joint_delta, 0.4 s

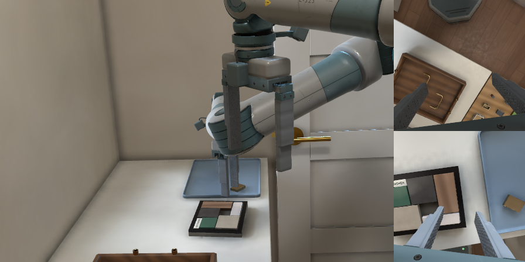R joints 73 3 104 119 111 87 -68, 312 -591 68, 0 0 -100, -83 -55 0, 62. L joints 107 9 -89 82 107 -95 75, 601 -43 398, 0 0 -100, 0 100 0, 128. Torso joints 772. Base. Camera 1105 654 706, -46 -84 -29, -86 50 -7

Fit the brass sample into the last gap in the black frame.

R473635521439499512529500 L500500500499500500500500 B500500500
